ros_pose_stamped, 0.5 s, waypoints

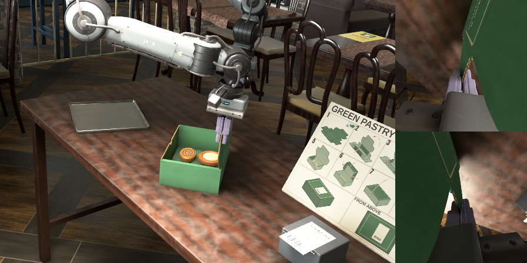R 447 -191 986, -3 0 -100, 98 -18 -3, 6. L 469 151 986, -3 0 -100, -100 -5 3, 7. Base. Camera 460 -1358 1545, -6 90 -43, 99 11 9
right_pose: {position: {x: 0.4467, y: -0.1912, z: 0.9863}, orientation: {x: -0.770, y: -0.638, z: 0.010, w: 0.011}}
right_gripper: {position: 0.0064}
left_pose: {position: {x: 0.4691, y: 0.1514, z: 0.9865}, orientation: {x: 0.725, y: -0.688, z: -0.013, w: 0.010}}
left_gripper: {position: 0.0066}
base: {forward: 0.0000, left: 0.0000, turn_left: 0.000}

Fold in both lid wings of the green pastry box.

right_pose: {position: {x: 0.4193, y: -0.1784, z: 0.9865}, orientation: {x: -0.908, y: -0.419, z: 0.008, w: 0.006}}
right_gripper: {position: 0.0038}
left_pose: {position: {x: 0.4407, y: 0.1432, z: 0.9862}, orientation: {x: 0.877, y: -0.480, z: -0.006, w: 0.002}}
left_gripper: {position: 0.0054}
base: {forward: -0.0001, left: 0.0000, turn_left: 0.000}
